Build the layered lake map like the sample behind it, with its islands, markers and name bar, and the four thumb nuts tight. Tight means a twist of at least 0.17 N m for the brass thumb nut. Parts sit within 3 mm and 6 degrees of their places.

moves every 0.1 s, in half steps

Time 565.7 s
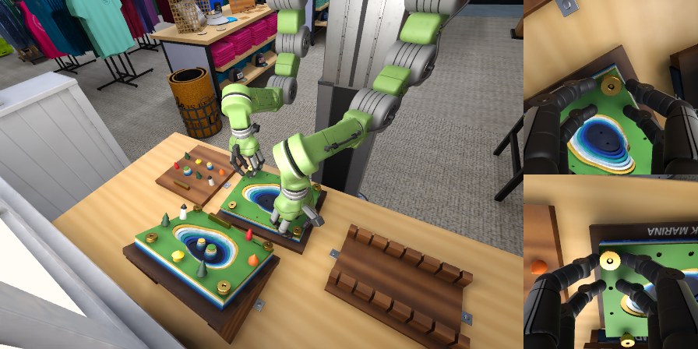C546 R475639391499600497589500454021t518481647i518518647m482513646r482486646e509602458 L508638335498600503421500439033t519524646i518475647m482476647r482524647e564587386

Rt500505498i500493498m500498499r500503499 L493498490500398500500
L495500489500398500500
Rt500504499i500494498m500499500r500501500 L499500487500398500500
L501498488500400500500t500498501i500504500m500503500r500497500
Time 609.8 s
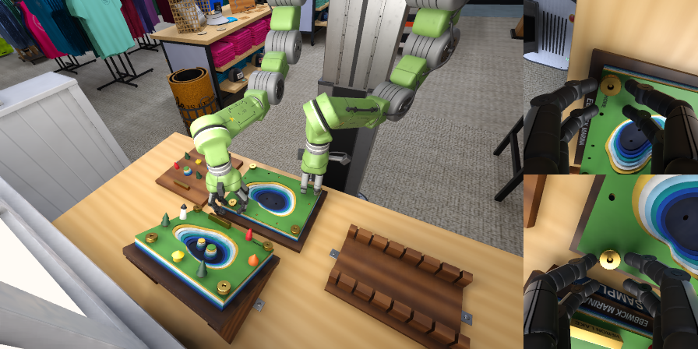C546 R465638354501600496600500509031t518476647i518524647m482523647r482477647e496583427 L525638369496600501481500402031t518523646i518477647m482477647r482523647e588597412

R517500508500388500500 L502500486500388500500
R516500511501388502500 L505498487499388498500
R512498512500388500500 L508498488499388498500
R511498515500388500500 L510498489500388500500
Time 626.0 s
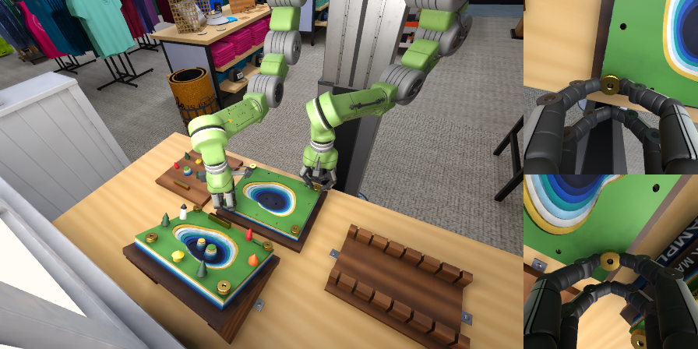C546 R460639358497600500506500400017t518483646i518516646m482505642r482495642e495587428 L531638373501600503405500533018t519516646i518482647m482495642r482505643e593585415

Ri498456471
Ri498456471
Ri498456471
Ri498456471
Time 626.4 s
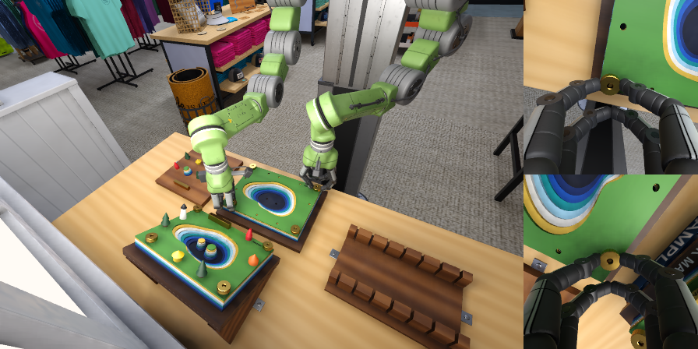C546 R460639358496600500506500400017t519483646i518516646m482505642r482495642e495587428 L530638373501600503405500532018t519516646i518482647m482495642r482505643e593585415

Ri498456471
Ri498456471
Ri498456471
Ri498456471
R503498501500502500500i498456471 L503500501500504500500
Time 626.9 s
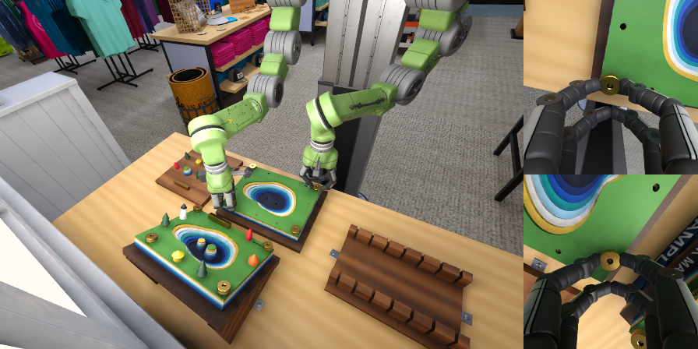C546 R460639358496600500506500400017t519483646i518516646m482505642r482495642e495587428 L530638373501600503405500532018t519516646i518482647m482495642r482505643e593585415

R503498503500514500500i498456471 L504500500500516500500
R504498505500528500500i498456471 L506500499501528502500
R503498507500542500500i498456471 L507500497501544502500
R503498507500550500500i498456471 L507500497500550500500
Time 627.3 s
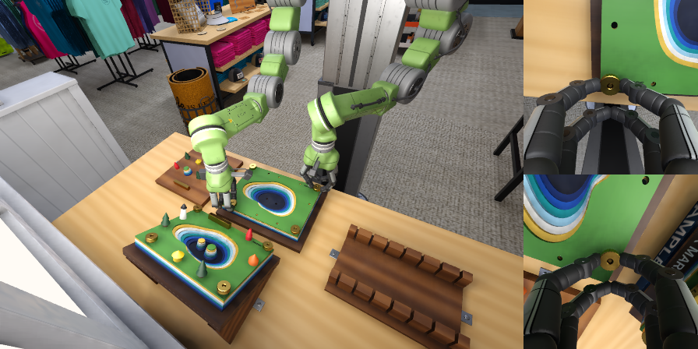C546 R460639359496600501487500401017t519483646i518516646m482505642r482495642e495587428 L531638373501600504414499551018t519516646i518482647m482495642r482505643e593584415

R505498506500544500500t500534480i498456471m500470478 L507500497498544501500
R504496505500530500500i498456471 L505500498498532501500
R503498503500516500500i498456471m500469478 L502500499500516500500
Ri498456471
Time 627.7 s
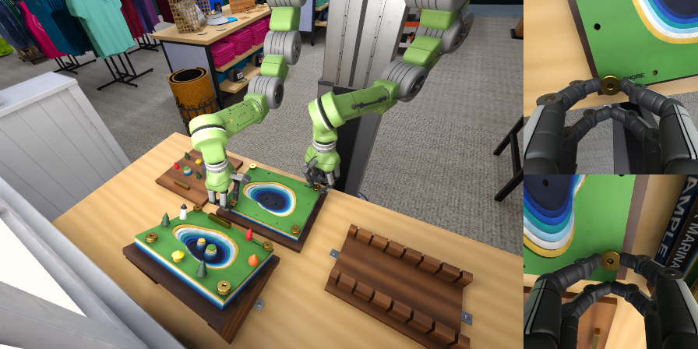C546 R460639360497600501464500407017t519483646i518516646m482505642r482495642e495588428 L532638372502600503428500570018t519516646i518482647m482495642r482505643e593583415

Ri498456471
Ri498456471
R503498501500502500500i498456471 L502500499500502500500
R503498501500508500500i498456471 L504500498500512500500
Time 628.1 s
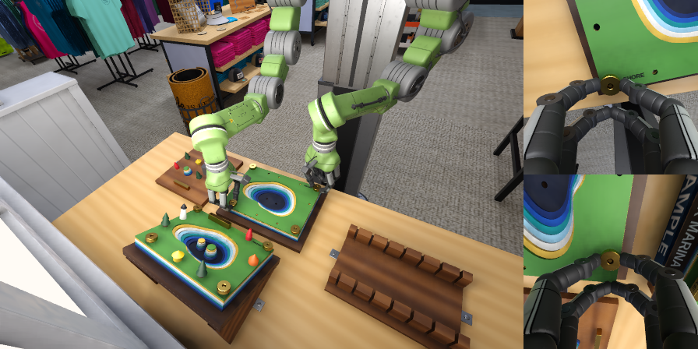C546 R460639360496600501462500408017t518483646i518516646m482505642r482495642e495588428 L532638372502600503429500571018t519516646i518482647m482495642r482505643e593583415

R503498503500518500500i498456471m500470478 L504500498500522500500e499506498
R504496505500530500500i498456471e500498500 L505500496500534500500
R506496504500536500500i498456471 L505500496500540500500
R506498504500532500500i498455471 L505500496500536500500
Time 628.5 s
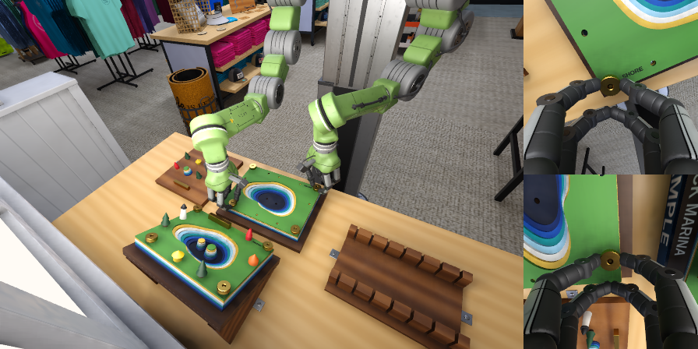C546 R461639361497600502443500418017t518483646i518516646m482505642r482495642e496588429 L533638371503600502449500586018t519516646i518482647m482495642r482505643e593582415

R503498503499522498500i498456471 L504500498500526500500t499478490i500534482r500481489
R503498501500512500500i498456471 Lt499479490i500532483m500517490r500482490
Ri498456471 L505500502500504500500t499478490i500534482m500519489r500481489
Ri498456471m500469478
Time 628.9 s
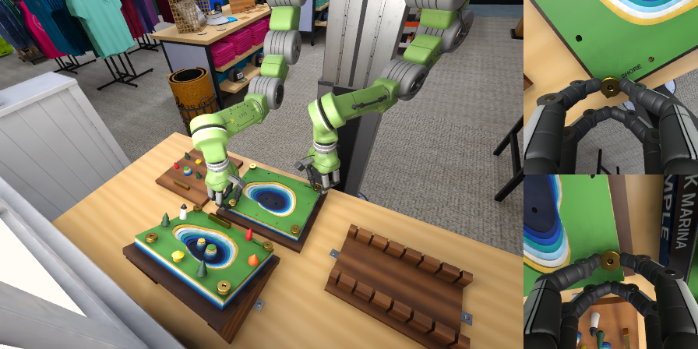C546 R461639361497600502437500423017t518483646i518516646m482505642r482495642e496589429 L533638370503600501457500590017t519516646i518483646m482495642r482505643e593582415

Ri498456471
Ri498456471 Lt499485494i500523490m500513493r500487493
Ri498456471 Lt500497499i500506499m500503499r500497499
Ri498456471 Lt500501500i500499500m500499500r500501500
Ri498456471 Lt500501500i500499500m500499500r500501500
Ri497456471 Lt500501500i500499500m500498500r500501500
Ri497456471 Lt500502500i500498500m500498500r500502500
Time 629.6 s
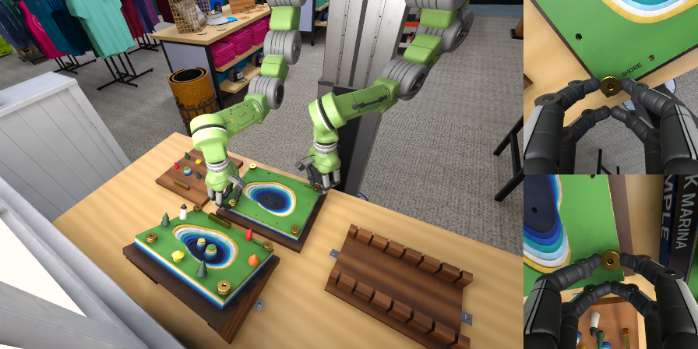C546 R461639361497600502437500423017t518483646i518516646m482505642r482495642e496589429 L533638371503600502457500590023t519519647i518480647m482493643r482508643e593582415

Ri497456471 Lt500506499i500494499m500490501r500510501
Ri497456471 Lt499508499i500492499m500487502r500513502
Ri497456471 Lt499504500i500495500m500487503r500513503
Ri497456471 Li500499500m500491502r500509502
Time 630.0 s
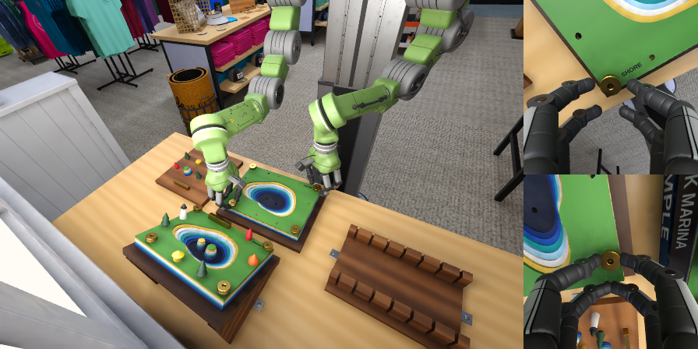C546 R461639361497600502437500423017t518483646i518516646m482505642r482495642e496589429 L533639371503600502456500590036t519525647i518473647m482480645r482520646e593582415

Ri497456471 Li500502500
Ri497456471 Lm500497501
Ri497456471
Ri497456471
Ri497456471 Lm500499500
Ri497456471
Ri497456471
Ri497456471
Ri497456471 L501500502500494500500
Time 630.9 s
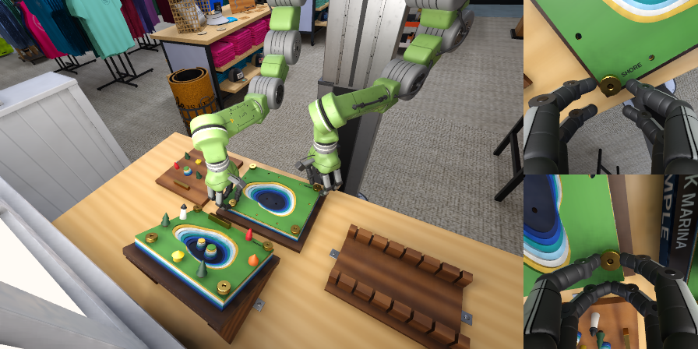C546 R461639361497600502437500423017t518483646i518516646m482505642r482495642e496589429 L533639371503600502456500590033t518525647i518475646m482476646r482524646e593582415

Ri497456471 L502498504500478500500
Ri497456471 L498498505500458500500
Ri497456471 L494498507500436500500
Ri497456471 L492498508500420500500
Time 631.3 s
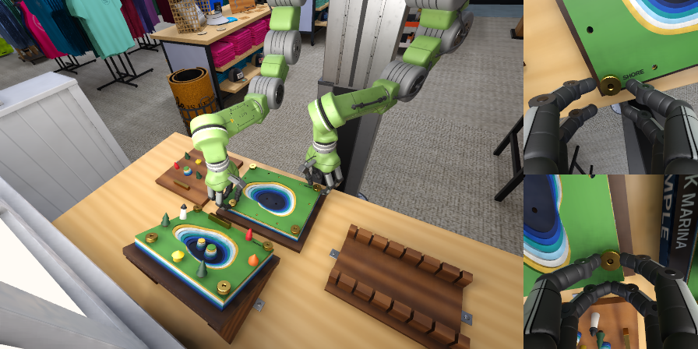C546 R461639361497600502437500423017t518483646i518516646m482505642r482495642e496589429 L532638372503600503432500573033t518525647i518475646m482475646r482524646e593583415

Ri496456471 L492498508500414500500
Ri496456471 L491500509500414500500
Ri496456471 L490500507500412500500
Ri496456471 L490500502500418500500t500496500i500504500m500504500r500497501
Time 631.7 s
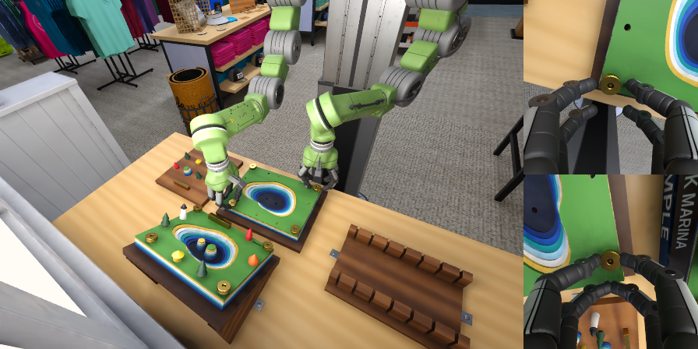C546 R461639361497600502437500423017t518483646i518516646m482505642r482495642e496589429 L530638373501600504402500518033t518525647i518475646m482475646r482524646e592587415

Ri496456471 L494500501500434500500t500494500i500505500m500505500r500496501
Ri496456471 L496500500500454500500r500496500
Ri496456471 L498500501500476500500t500494500i500505500m500505500r500494500
Ri496456471 Lt500495500i500505500m500505500r500495500
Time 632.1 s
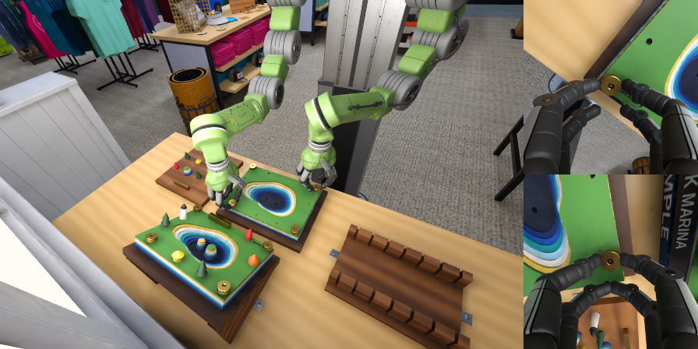C546 R461639361497600502437500423017t518483646i518516646m482505642r482495642e496589429 L528639373499600504402500482023t518519647i518480647m482480646r482519647e591589414

Ri496456471 Lt500498499i500502499r500497499
Ri496456471 L503500501t500485493i500521491m500519492r500481491
Ri496456471 Lt500475487i500535481m500532482r500467481
Rt501534480i496456471 Lt500473486i500537479m500532481r500468481
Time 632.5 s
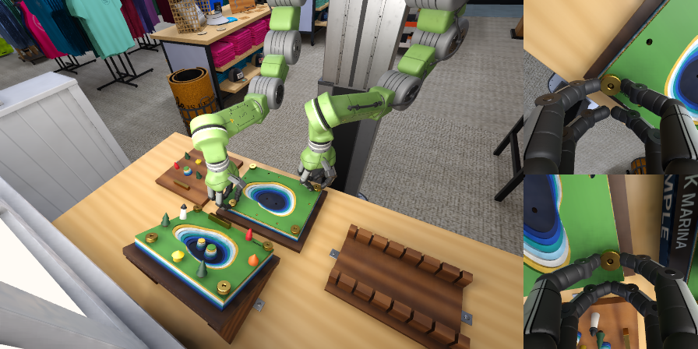C546 R461639361497600502437500423017t518483646i518516646m482505642r482495642e496589429 L528639373499600504402500482018t518517646i518482646m482494642r482505641e591589414

Ri496456471 Lt500473486m500523486r500477486
Ri496456471 Lt500474487i500535481m500522487r500479488
Ri496456471 Lt500470484i500541475m500527482r500473483
Ri496456471 Lt500467481i500544471m500530478r500470479
R502496499498502501500i496456471 L501498502500504500500m500531478
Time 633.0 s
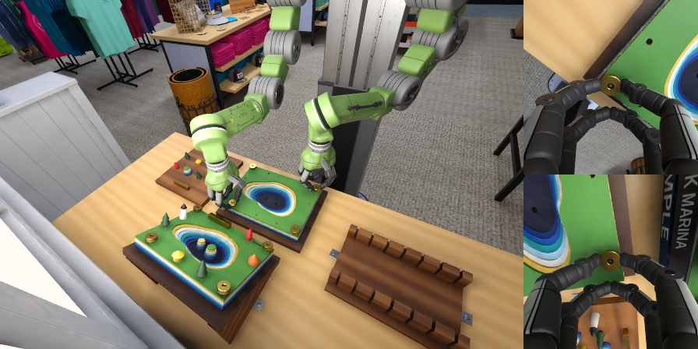C546 R461639361497600502437500423017t518483646i518516646m482505642r482495642e496589429 L528639373499600504402500482017t519516646i518483646m482495641r482504641e591589414

R503496501498508501500i496456471 L503498501500512500500
R504498500500516500500i496456471 L504498500500520500500i500545471r500470479
R505498502500526500500i496456471 L507498501500530500500
R505496502500530500500i496456471 L507498501498536501500
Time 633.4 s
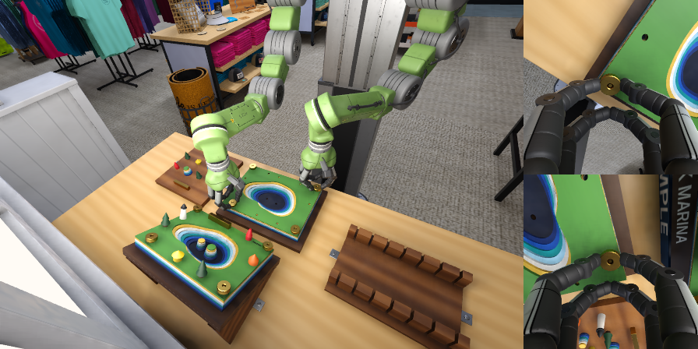C546 R461639362497600502428500430017t518483646i518516646m482505642r482495642e496589429 L529639373500600504400500496017t519516646i518482646m482495641r482504641e592588414

R505496502500526500500i496456471 L506498499498532501500
R505498502500520500500i496456471 L504498500500524500500
Ri495456471
Ri495456471m500470478
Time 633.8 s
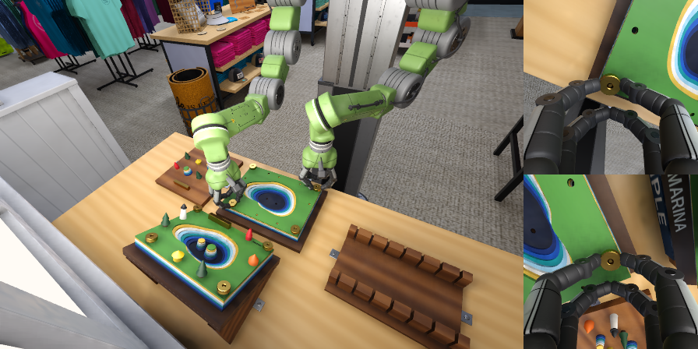C546 R462639362498600503419500441017t518484646i518517646m482505642r482495642e496590429 L530639373501600504401500513017t520516646i518482646m482495641r482504641e592588415

Ri495456471
Ri495456471
Ri495455471 L502498499500504500500
Ri495455471 L504498498500512500500
Ri495455471 L504498500499520503500
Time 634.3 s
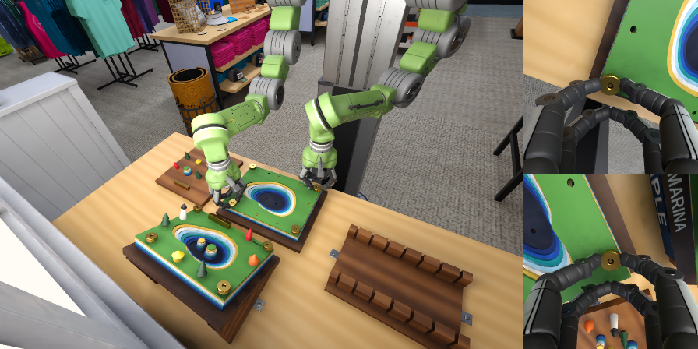C546 R462639362498600503419500441017t518484646i518517646m482505642r482495642e496590429 L530639373501600504402500518017t520516646i518482646m482495641r482504641e592587415

Ri495455470 L506498499499530503500
Ri495456470 L506498499500534500500i501545470
Ri495456471 L506498499500530500500i501545470
Ri495456471 L504498500500522500500i501545470
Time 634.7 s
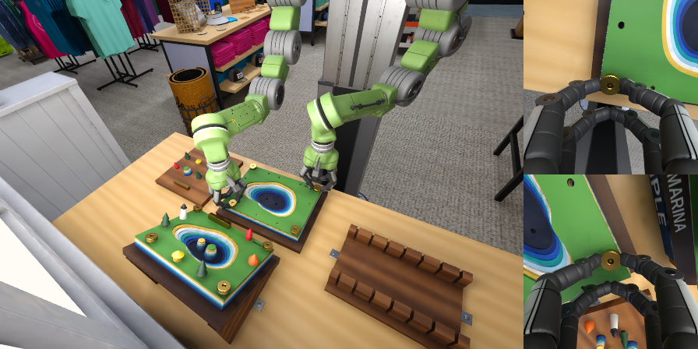C546 R462639362498600503419500441017t518484646i518517646m482505642r482495642e496590429 L531639373501600504407500538017t520516646i518482646m482495641r482504641e593586415

Ri495456470 Lt498468481i501545470
Ri495456470 Li502545470
Ri495456470 Li502545470
Ri495456470 Li502545470
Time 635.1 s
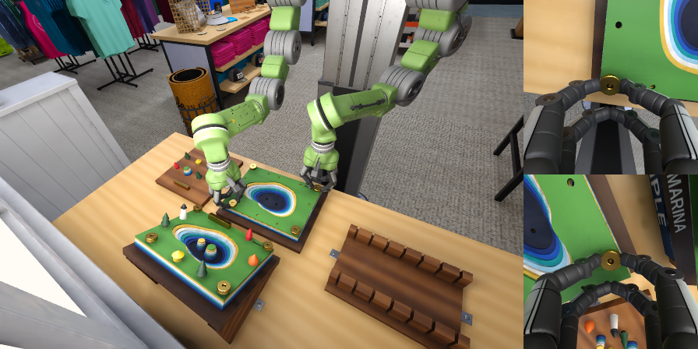C546 R462639362498600503419500441017t518484646i518517646m482505642r482495642e496590429 L531639373501600504408500540017t519516646i518482646m482495641r482504641e593586415

Rt501523489i497468484m500479487r500521487 Lt500478489i501532483m500522487r500479487
Rt500506498i499492498m500494498r500506498 Lt500495498i500509498m500506498r500495498
Rt500499500i500501500m500501500r500499500 Lt500501500i500499500m500499500r500501500
Rt500499500i500501500m500501500r500499500 Lt500501500i500499500r500501500
R501498502t500498499i500501499m500501499r500499499 Lt500502500i500499500m500499500r500501500
Rt500498500i500501500m500502500r500499500 Lt500502500i500499500m500498500r500501500
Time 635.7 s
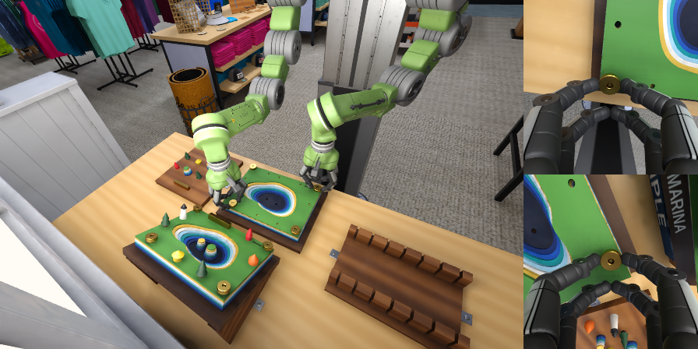C546 R462639362498600503419500441023t518481646i518520647m482507642r482493643e496589429 L531639373501600504408500540023t519518646i518479647m482492642r482506642e593586415

Rt500493500i500505500m500510502r500490502 Lt500506500i500495500m500491502r500510502
Ri500506500m500513503r500487503 Li500494500m500488503r500513503
Rt500497500i500504500m500513503r500487503 Lm500488503r500514503
Rm500509502r500491502 Li500499500m500491502r500510503
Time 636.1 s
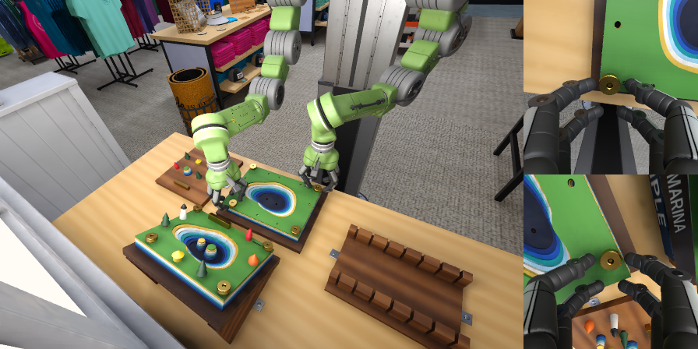C546 R462639362498600503419500441034t518475646i518525647m482518645r482482645e496589429 L531639373501600504409500540034t519524646i518474647m482482645r482518645e593586415

Rm500506502 Li500502500m500494501r500506502
Rr500497501 Li500502500
Rr500498501 Lm500498501r500502500
hold
Lr500501500
hold
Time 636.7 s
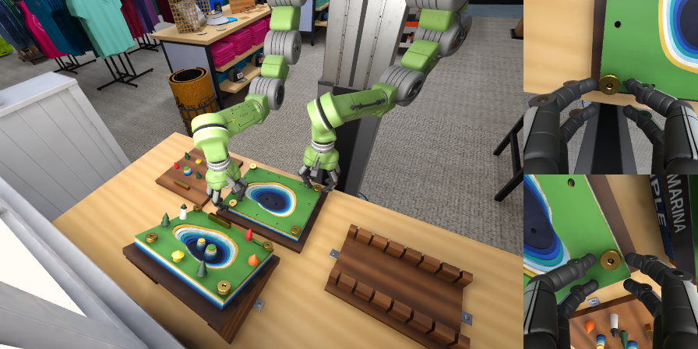C546 R462639362498600503419500441033t518476646i518525647m482524647r482476647e496589429 L531639373501600504409500540033t519524646i518475647m482476647r482524646e593586415

L501498502
hold
R501496502 L501496502
R501490502 L501490502
R501484502 L500482500
R501478502 L499474498500498500500
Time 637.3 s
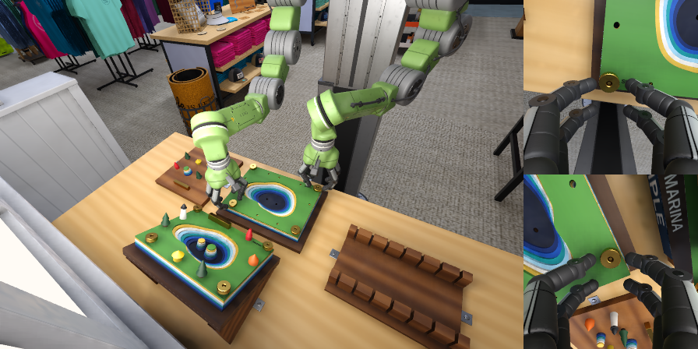C546 R462637362498600503419500441033t518476646i518525647m482524647r482476647e496589429 L531637373501600504409500540033t519524646i518475647m482476647r482524646e592585415

R497476508500494500500i500499500m500499500r500501500 L492472486500488500500
R487482521503480501500t500506499i500489497m500489497r500511497 L469480455500464500500
R474490540504460505500t500502501i500498500m500499500r500501500 L445488420500438500500
R457496561509436509500t500508498i500488496m500488496r500512496 L427494395500418500500
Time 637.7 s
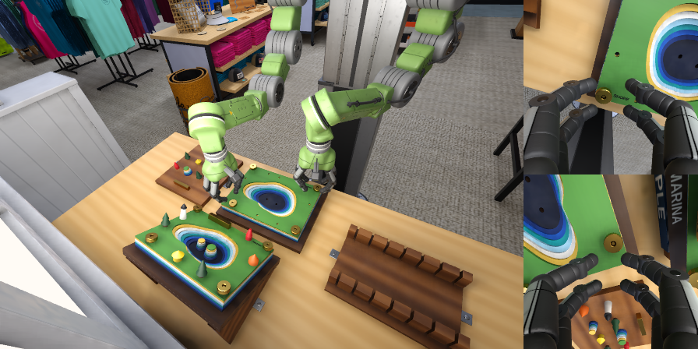C546 R459633366496600503429499429024t518479646i518519645m482518645r482482645e496588431 L525633363500600504401500516033t519524646i518475647m482476647r482524646e584584408

R447500578509418511500t500498501i500504501m500504501r500496501 L419496383500410500500
R445498588508408514500 L422496384498414501500
R445496592505406515500 L438496405496428502500
R448496595503404516500i500503501 L464496444496456502500
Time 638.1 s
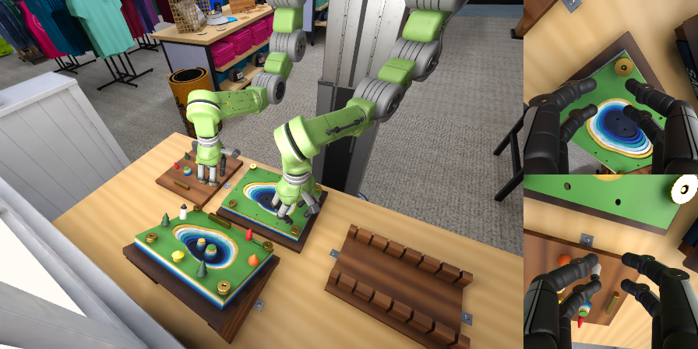C546 R447633384484599501486499401028t518478647i518522646m482521646r482479646e498592445 L508632340499600504410501457033t519524646i518475647m482476647r482524646e566581389

R453496595501406517500 L488496479496482502500
R455496595497408517500
R459498584496414515500
R468504565497434512500
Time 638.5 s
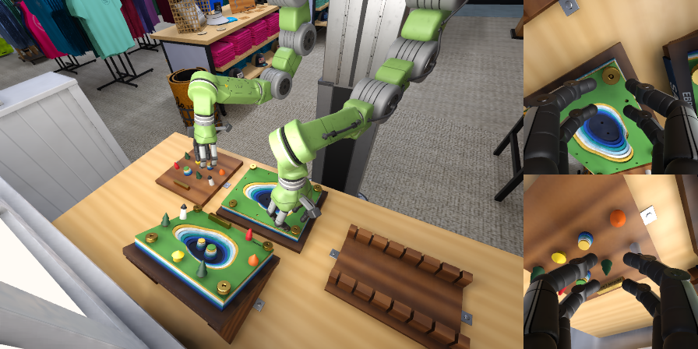C546 R436632403477596485551499414029t518477647i518523647m482522646r482478646e504597462 L507632337498600503413500450033t519524646i518475647m482476647r482524646e564580387

R479512542497458508500
R491518519500478504500
R498518505501492502500
R501510502
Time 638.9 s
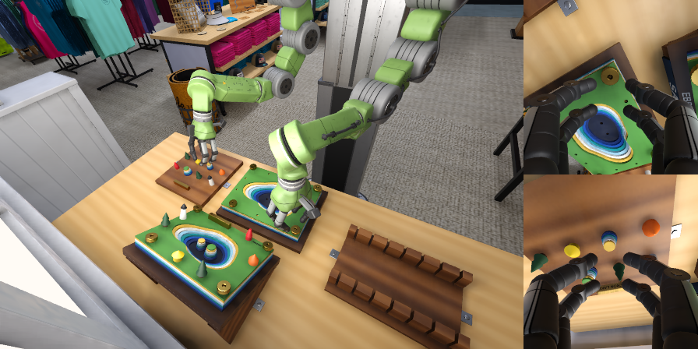C546 R433636408477595479568500426029t518477647i518523647m482522646r482478646e506598466 L506632337498600503413500450033t519524646i518475647m482476647r482524646e564580387

R503504503
hold
hold
hold
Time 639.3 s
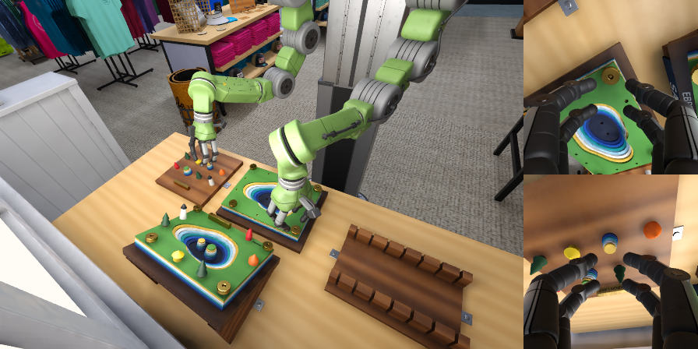C546 R433637408477595479567500426029t518477647i518523647m482522646r482478646e507599466 L507632337498600503413500450033t519524646i518475647m482476647r482524646e564580387

L500502500500496500500
L500508500500492500500
L500514500500484500500
L500518500500478500500
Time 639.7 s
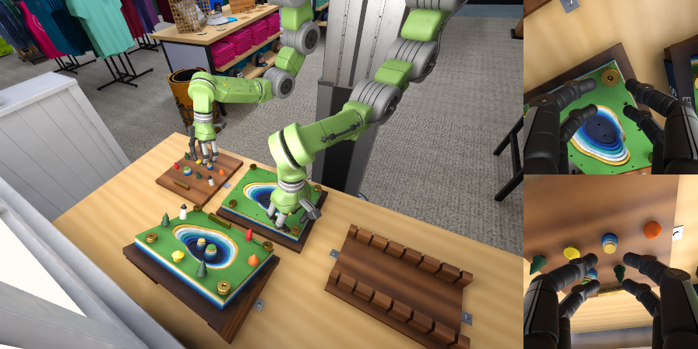C546 R433637408477595479567500426029t518477647i518523647m482522646r482478646e507599466 L506634337498600503417500445033t519524646i518475647m482476647r482524646e564581387

L501520497500476500500
L501520497500476500500
L501514497501482502500
L500508500501488502500
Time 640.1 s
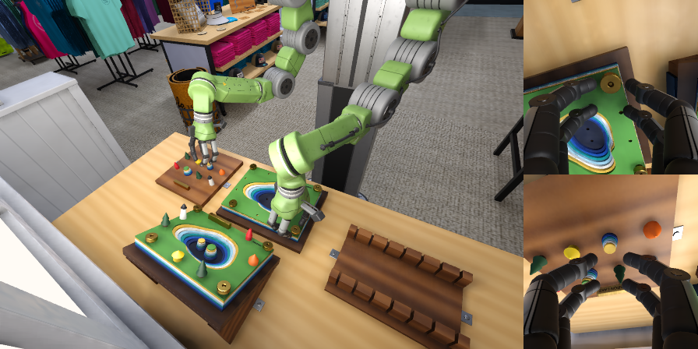C546 R433637408477595479567500426029t518477647i518523647m482522646r482478646e507599466 L506638336498600503427500432033t519524646i518475647m482476647r482524646e564583387

hold
L501500502
hold
Lt499496500i500505500m500505500r500495500
hold
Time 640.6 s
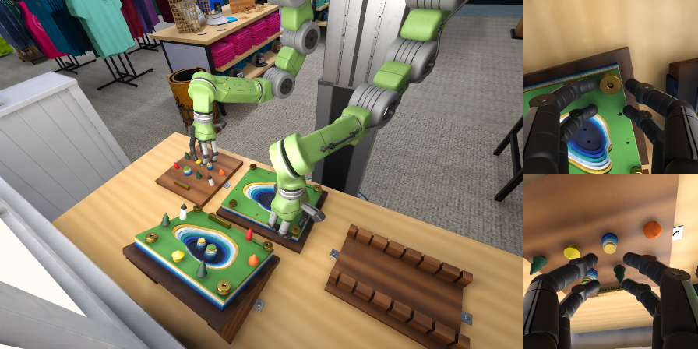C546 R433637408477595479567500426029t518477647i518523647m482522646r482478646e507599466 L506639336497600503428500430031t519523646i518476647m482476647r482524646e564583387

Lt500496500i500505500m500506500
Lt500496500i500505500m500506500r500495500
Lt500496500i500505500r500496500
Lt500496500i500500499r500496500
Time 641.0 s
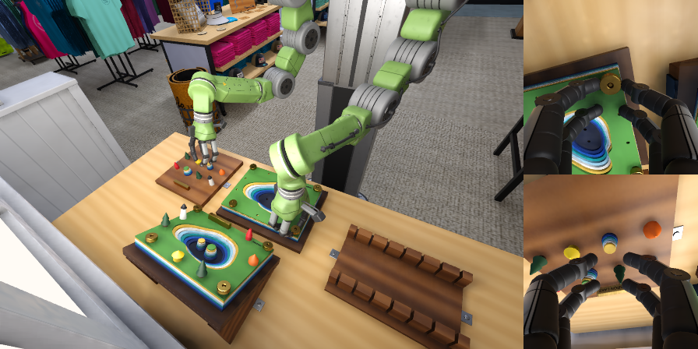C546 R433637408477595479567500426029t518477647i518523647m482522646r482478646e507599466 L506639336497600503428500430020t518518646i518482647m482483647r482518646e564583387

Lt500488495i500518492m500518492r500483493
Lt500477488i500535481m500534481r500467482
Lt500472485i500541476m500537476r500464477
Lt500475487i500537479m500525484r500475485
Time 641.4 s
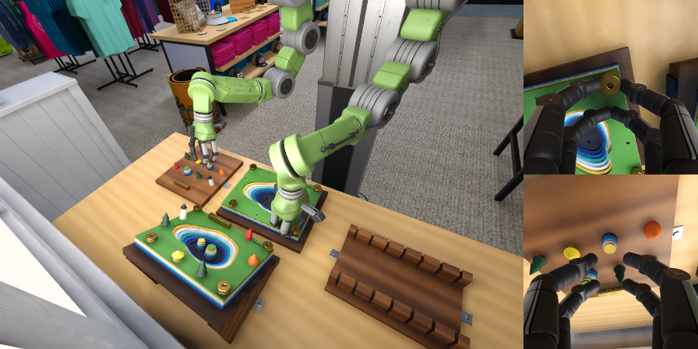C546 R433637408477595479567500426029t518477647i518523647m482522646r482478646e507599466 L506639336497600503428500430017t519516646i518483646m482496642r482506642e564584387

Lt500476488i500535481m500522486r500478487
Lt500478490i500533484m500520489r500480489
L503498501t500479490i500531485m500519490r500481490
Lt500480491i500531486m500517491r500483491
Lt500482492i500529487m500516492r500484492
Lt500483493i500528488m500514493r500486493
Lt500484493i500526489m500513493r500487494
Lt500476488i500536480m500523485r500477486
L504498500t500471483i500543473m500529479r500471480
L504498500500506500500t500470483m500530479r500470479
L505498502500516500500t500469483i500543473m500530479
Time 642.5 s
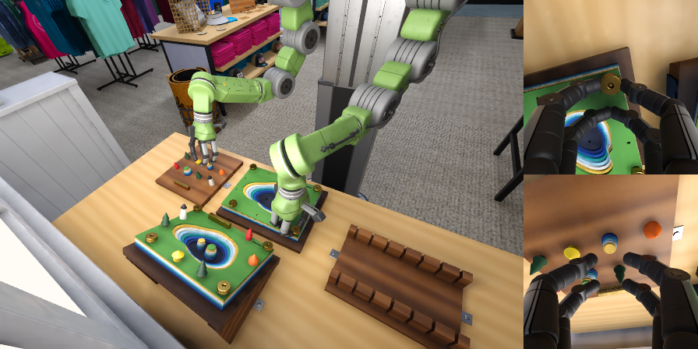C546 R433637408477595479567500426029t518477647i518523647m482522646r482478646e507599466 L506639336497600503427500431017t519516646i518483646m482496642r482506642e564583387

L508498503500528500500i500544472r500469479
L509498505498542501500
L510498502498544501500
L508498503500536500500
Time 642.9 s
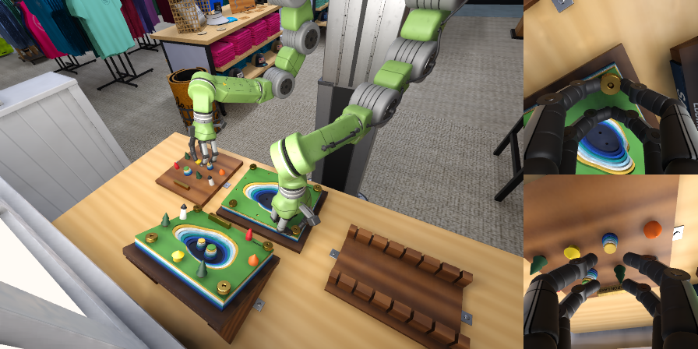C546 R433637408477595479567500426029t518477647i518523647m482522646r482478646e507599466 L507639337498600503412500453017t519516646i518483646m482496642r482506642e565583387

L507498501500524500500
R502498499
hold
hold
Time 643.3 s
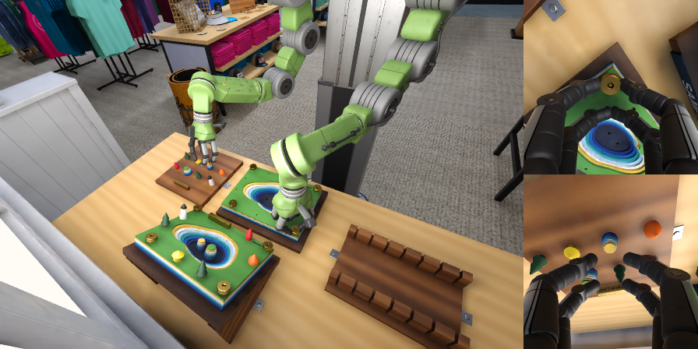C546 R433637408477595479567500426029t518477647i518523647m482522646r482478646e507599466 L507639337498600504407500462017t519516646i518483646m482496642r482506642e565583387

hold
R503502501 Lt499484493i500524489m500516491r500483491
R503506501 Lt500499500i500501500m500501500r500499500
R503514501 Lt500501500i500499500m500499500r500501500
R502520499 Lt500501500i500499500m500499500r500501500
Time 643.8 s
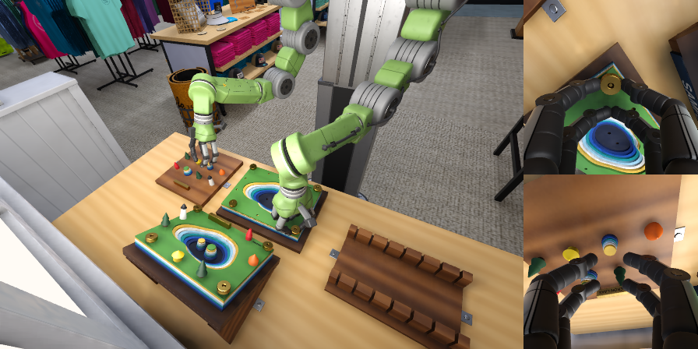C546 R433638408477595479567500426029t518477647i518523647m482522646r482478646e507599466 L507639337498600504407500462021t519518647i518481647m482494643r482507643e565582387

R502524499 Lt500501499i500499499m500499499r500501499
R503522501t500503500i500497500m500498500r500502500 Lt500502500i500498500m500498500r500502500
R503514501t500505500i500495500m500496500r500504500 Lt500507500i500493500m500487502r500511502
R503508501t500506500i500495500r500504500 Lm500485503r500513503
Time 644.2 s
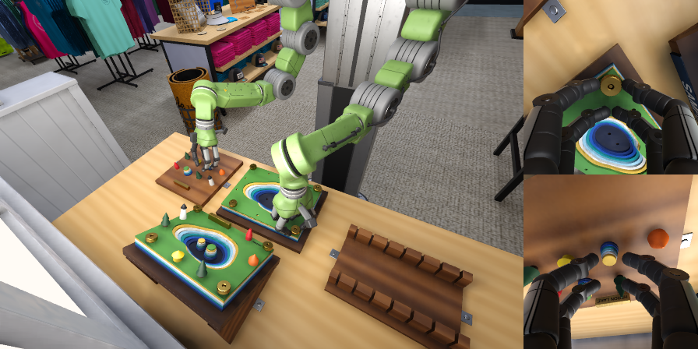C546 R433643408477595479567500426025t518480647i518520647m482520646r482479646e508600467 L507639337498600504407500462027t519521646i518478647m482491643r482511643e565583387

R503502501t500505500i500495500m500496500r500504500 L501496502t500504500i500497500m500486503r500512503
Rt500505500i500495500m500496500r500504500 Lt499500500r500508502
Rt500501500i500496500m500496500r500504500 L503488501m500495501
Rt500506498i500492497m500493498r500507498 L503478501
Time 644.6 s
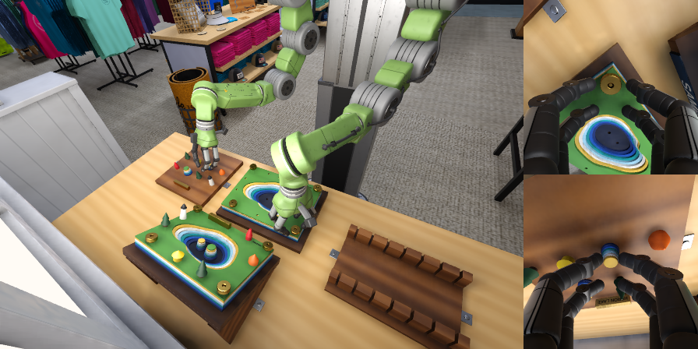C546 R433644408477595479567500426016t518484647i518516647m482516646r482484646e508600467 L507638337498600504407500462034t518525647i518475647m482477646r482523646e565582387

Rt500518491i500475488m500477489r500523489 L504460500
Rt500528484i500464477m500466479r500534479 L509446500500496500500r500501500
R503496501t500525487i500468481m500476485r500525485 L530440493500484500500
R503492501t500523489i500469483m500481489r500519489 L556444484499470498500
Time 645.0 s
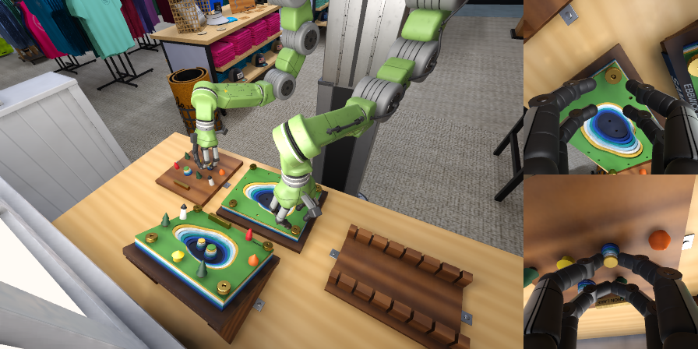C546 R433644408477595479567500426011t518487646i518514646m482505641r482495642e508600467 L510628336498600503409499458034t518525647i518475647m482476646r482524646e566579387

R503484501t500521490i500470485m500482491r500518491 L596462470499450498500
R503478501i500471485m500483491 L627480461499434498500
R503474501m500483491r500517491 L647494456501424497500
R503470501t500519491i500473486m500485492r500516492 L654498453501420497500
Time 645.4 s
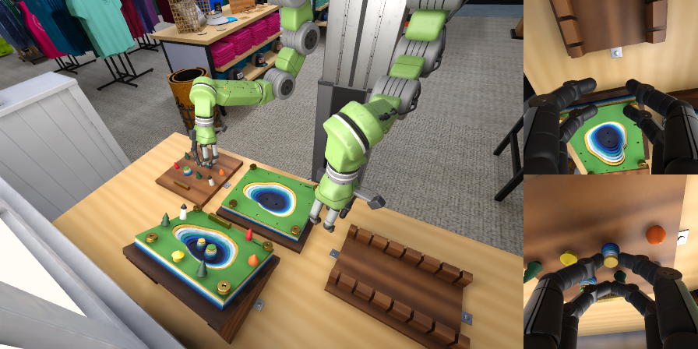C546 R433640408477595479567500426012t518487646i518514646m482505642r482495642e507599466 L534622329497600501437499423034t518525647i518475647m482476646r482524646e578580389

R502462499t500518492i500474488m500486493r500514493 L655502451501418497500
R504458498500498500500t500517492i500475488m500487493r500513493 L655502451500418496500
R518458486500494500500t500517493i500476489m500488494r500512494 L655502451500420496500
R539466470500488500500t500516493i500477489 L650500453500424496500
